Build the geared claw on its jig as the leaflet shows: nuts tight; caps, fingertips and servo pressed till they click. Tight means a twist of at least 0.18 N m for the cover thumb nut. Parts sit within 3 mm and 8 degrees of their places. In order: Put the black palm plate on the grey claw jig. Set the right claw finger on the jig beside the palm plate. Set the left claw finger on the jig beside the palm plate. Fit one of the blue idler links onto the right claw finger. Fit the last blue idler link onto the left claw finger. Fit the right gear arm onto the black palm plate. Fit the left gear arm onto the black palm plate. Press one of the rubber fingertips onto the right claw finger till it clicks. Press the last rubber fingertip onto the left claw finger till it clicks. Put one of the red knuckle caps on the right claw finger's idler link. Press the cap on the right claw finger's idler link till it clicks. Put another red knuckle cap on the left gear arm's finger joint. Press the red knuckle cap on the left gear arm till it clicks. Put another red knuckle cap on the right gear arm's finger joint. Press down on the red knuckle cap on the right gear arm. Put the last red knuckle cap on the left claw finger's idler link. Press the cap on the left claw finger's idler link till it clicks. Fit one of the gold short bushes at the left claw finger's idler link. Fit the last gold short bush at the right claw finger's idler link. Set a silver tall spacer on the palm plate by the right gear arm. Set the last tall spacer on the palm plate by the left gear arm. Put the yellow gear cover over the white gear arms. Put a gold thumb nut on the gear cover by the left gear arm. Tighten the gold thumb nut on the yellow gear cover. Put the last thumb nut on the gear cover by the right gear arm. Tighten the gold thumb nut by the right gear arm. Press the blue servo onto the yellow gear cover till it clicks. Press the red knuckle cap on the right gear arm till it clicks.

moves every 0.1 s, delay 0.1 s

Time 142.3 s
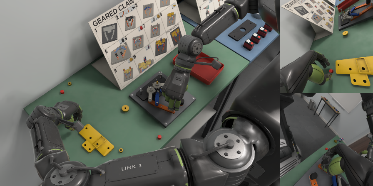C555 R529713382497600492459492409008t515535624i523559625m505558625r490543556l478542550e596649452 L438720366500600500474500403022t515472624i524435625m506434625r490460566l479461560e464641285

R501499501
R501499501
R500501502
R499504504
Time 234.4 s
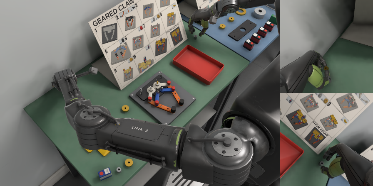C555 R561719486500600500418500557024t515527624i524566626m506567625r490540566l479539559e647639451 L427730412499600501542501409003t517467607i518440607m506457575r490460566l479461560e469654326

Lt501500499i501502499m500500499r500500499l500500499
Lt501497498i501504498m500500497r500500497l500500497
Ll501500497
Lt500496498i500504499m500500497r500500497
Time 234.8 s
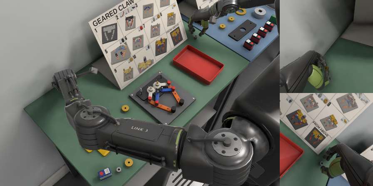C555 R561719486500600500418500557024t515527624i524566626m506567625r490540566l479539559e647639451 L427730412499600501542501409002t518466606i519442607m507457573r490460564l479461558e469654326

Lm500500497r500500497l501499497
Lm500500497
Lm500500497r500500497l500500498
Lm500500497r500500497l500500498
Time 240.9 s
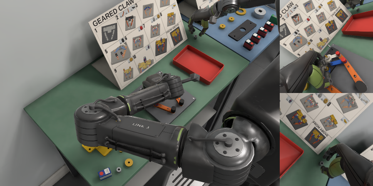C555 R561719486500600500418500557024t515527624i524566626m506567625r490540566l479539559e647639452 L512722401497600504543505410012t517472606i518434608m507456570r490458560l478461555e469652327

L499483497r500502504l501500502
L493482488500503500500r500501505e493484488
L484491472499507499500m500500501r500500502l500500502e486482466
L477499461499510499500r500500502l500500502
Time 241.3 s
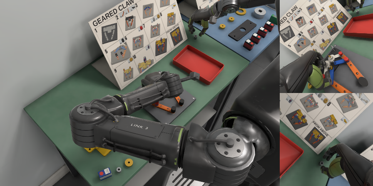C555 R561720486500600500418500557024t515527624i524566626m506567625r490540566l479539559e647639452 L509716395498600503538504408011t517472606i517434608m507456574r490460565l479461558e465646320

L475501457499511499500
L476501457499511499500
L476500459499511499500
L476500459499511499500l500500501e504484443
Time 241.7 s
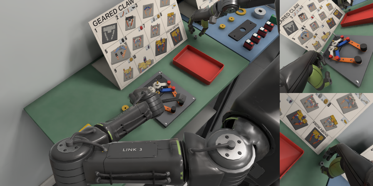C555 R561719486500600500418500557024t515527624i524566626m506567625r490540566l479539559e647639452 L500717379499600502524503403011t517472606i517434608m507456574r490460566l479461559e462643300

L477501459499511499500e508485442
L477501459499511499500e515495441
L475501459499511499500e520500442
L476503460500511500500e522499449
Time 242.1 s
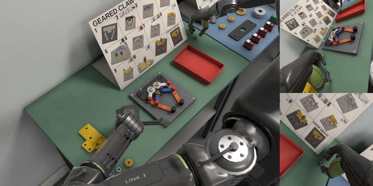C555 R561719486500600500418500557024t515527624i524566626m506567625r490540566l479539559e647639452 L488718358500600501505501400011t517472606i517434608m507456574r490460566l478461560e469638267

L477506461500510500500e522500459
L482510469499509500500
L489516481499507500500
L495514491
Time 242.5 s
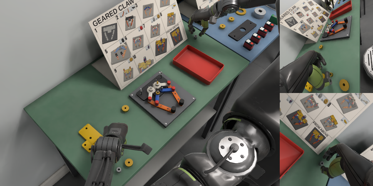C555 R561719485500600500418500557024t515527624i524566626m506567625r490540566l479539559e647639452 L480721346500600501493501400011t517472606i517434608m507456574r490460566l478461560e476638255

L498507496
hold
L501499499
hold
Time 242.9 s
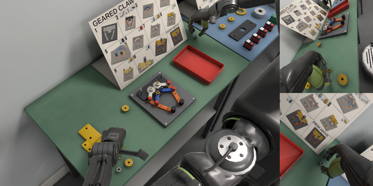C555 R561719486500600500418500557024t515527624i524566626m506567625r490540566l479539559e647639452 L479725344500600500492500400011t517472606i517434608m507456574r490460566l478461560e476639255

L501501499
L500505499500501501500
L500509499
L500511499
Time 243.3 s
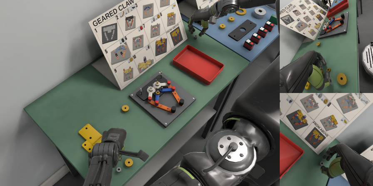C555 R561719486500600500418500557024t515527624i524566626m506567625r490540566l479539559e647639452 L479727344500600500491500400011t517472606i517434608m507456574r490460566l478461560e475639256

L501509499
L500507499
L500505499
hold
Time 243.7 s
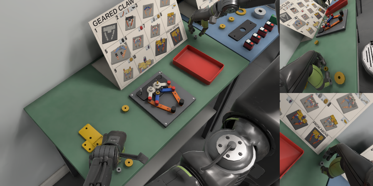C555 R561719486500600500418500557024t515527624i524566626m506567625r490540566l479539559e647639452 L479730344500600500491500400011t517472606i518435607m507456574r490460566l478461560e474640258

hold
Lt500495500i500504501
hold
Li500504501
Li500504500
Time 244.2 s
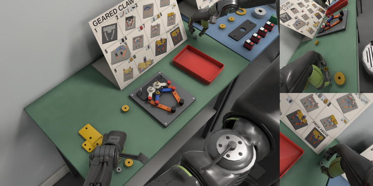C555 R561719486500600500418500557024t515527624i524566626m506567625r490540566l479539559e647639452 L479730344500600500491500400006t517468606i518437607m507456574r490460566l478461560e474640258

Li500505500
Lt500499500
Lt501500500i500500501
Lt501499499i500501499r500500499l501500499
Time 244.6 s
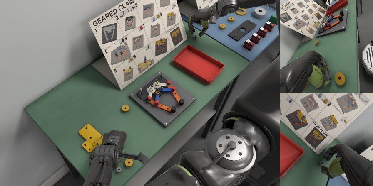C555 R561719486500600500418500557024t515527624i524566626m506567625r490540566l479539559e647639452 L479730344500600500491500400003t517467606i518441607m507456574r490460566l478461560e474640258

Lt501497498i501503498m500500497r500500497l501500497
hold
Lt500497498i501504499m500500497r500500497l501500497
Lt500497499m500500497r500500497l501500497
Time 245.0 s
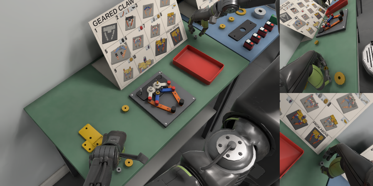C555 R561719486500600500418500557024t515527624i524566626m506567625r490540566l479539559e647639452 L479731344500600500491500400002t518466605i519441606m507456571r490460564l479461557e474640258

Lm500500497r500500497
Lm500500497r500500497l500500498
Li500504499m500500497r500500497l500500498
L501499499t500496499m500500497l500499498
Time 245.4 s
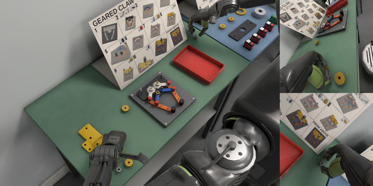C555 R561719486500600500418500557024t515527624i524566626m506567625r490540566l479539559e647639452 L479731344500600500491500400002t518466606i519441607m507456568r491460560l479461554e474640258

L501489499
L501476501m500500497r499499498l500499499
L504466506500496500500
L509464511500492500500
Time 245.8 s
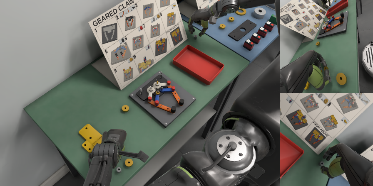C555 R561719486500600500418500557024t515527624i524566626m506567625r490540566l479539559e647639452 L480724345500600500492500400002t517466606i518442607m507456564r490460558l479460552e476638254

L514474519500487500500i501505498m500499499r500499499l500499499
L518484526500484500500
L521491531499481500500
L523496536499478500500r500498499
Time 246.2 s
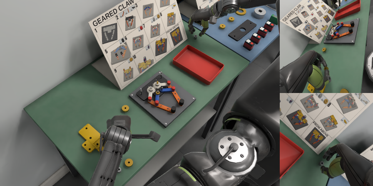C555 R561719486500600500418500557024t515527624i524566626m506567625r490540566l479539559e647639452 L486714354499600500512500401002t517466606i518442608m507455563r490459557l478459551e471639263

L525498540501476501500
L527499541501476501500
L527499541501476501500
L527499540500476501500
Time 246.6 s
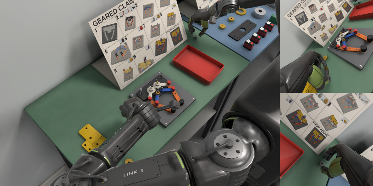C555 R561719486500600500418500557024t515527624i524566626m506567625r490540566l479539559e647639452 L497713372499600500546500411002t517466606i519442608m507455563r490457556l478459551e463649294

L527499539500476501500
L526499540500476501500e520520578
L526500539500476501500e527517573
L526500538500477501500e533516565
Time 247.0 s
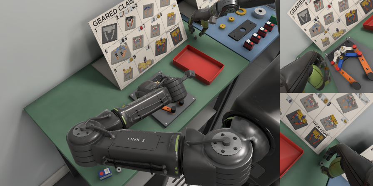C555 R561719486500600500418500557024t515527624i524566626m506567625r490540566l479539559e647639452 L508713391499600500575501434002t517466606i519442608m507455563r490457556l478459551e471658328

L523502533500480501500e533515551
L517505524501486501500
L510507513501491501500
hold
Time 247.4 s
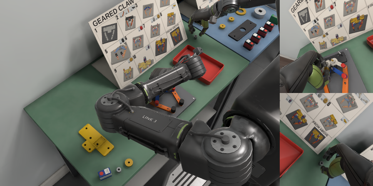C555 R561719486500600500418500557024t515527624i524566626m506567625r490540566l479539559e647639452 L517715404498600500590501456002t517466606i519442608m507455563r490457556l478459551e482664344

L500500500
hold
hold
L500501499
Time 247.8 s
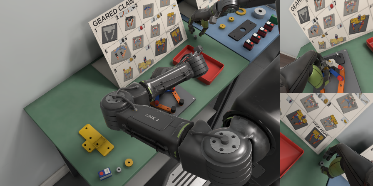C555 R561719486500600500418500557024t515527624i524566626m506567625r490540566l479539559e647639452 L517716404498600500591502458002t517466606i519442608m507455563r490457556l478459551e483664345

L499503500
L499504499
L499503498
L500502499
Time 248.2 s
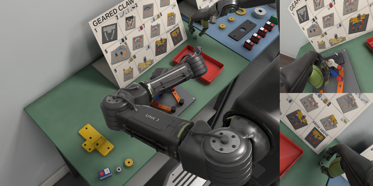C555 R561719486500600500418500557024t515527624i524566626m506567625r490540566l479539559e647639452 L517717405498600500591502458002t517466606i519442608m507455563r490457556l478459551e483665344

L500502499
L500503499
L500503499
hold
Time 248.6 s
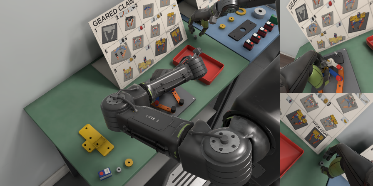C555 R561719486500600500418500557024t515527624i524566626m506567625r490540566l479539559e647639452 L517719405498600500591502458002t517466606i519442608m507455563r490457556l478459551e483665344

hold
hold
L499504498
L499508498
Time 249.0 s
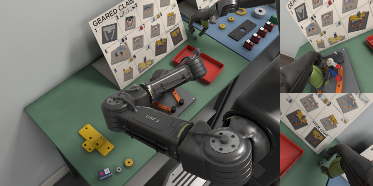C555 R561719486500600500418500557024t515527624i524566626m506567625r490540566l479539559e647639452 L517719405498600500591502458002t517466606i519442608m507455563r490457556l478459551e483666344

L499506498
hold
hold
hold
R500503498 Lt500498499i500502499
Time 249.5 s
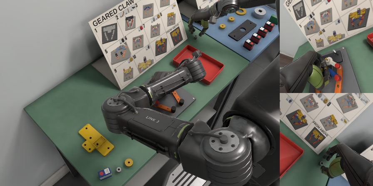C555 R561719486500600500418500557024t515527624i524566626m506567625r490540566l479539559e647639452 L517722404498600500591502458002t517466606i519442608m507455563r490457556l478459551e483667343

R499507497 Lt500501500i500501500
R499509497 Lt500502500i500498500
R499509498 L500498498t500504500i500496500
R500508498 L499489496500501500500t500504501i500495500
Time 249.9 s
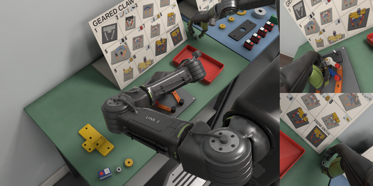C555 R561723485500600500418500557024t515527624i524566626m506567625r490540566l479539559e645641452 L517722404498600500591502458005t517468606i518441608m507455563r490457556l478459551e483667343

R500506499 L496480491500503500500t500502500i499496500m500500502r500501501l500501501e491488496
R500502499 L488485476500507500500t500501500m500501506r500503503l501502503e479487479
L480495460500512499500m500502507r500502506l500502505e470488459
L476499452500515499500i500499500m500501507r500501504e468487446
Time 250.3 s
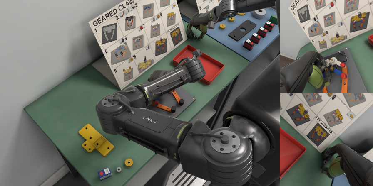C555 R560725485500600500418500557024t515527624i524566626m506567625r490540566l479539559e645641452 L515716400498600500588502453009t517471607i518436608m507456565r490459557l478460552e478663339

L476499451500515499500m499500505r500500503l500500502e471483440
L478499451499515499500m499499504r500500502l501500502
L478499453499515499500r500500502
L475499456500515499500r500500502
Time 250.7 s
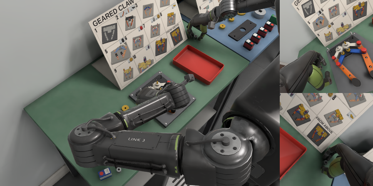C555 R560725485500600500418500557024t515527624i524566626m506567625r490540566l479539559e645641452 L503716376499600500573501432010t517471606i518435608m506456573r490460563l479461557e464654304

L473499458500515499500r500500502l500500502
Ri500500499 L470499457500515499500r500500502
L470499455500514499500r500500502
L476499451501514499500l500500501
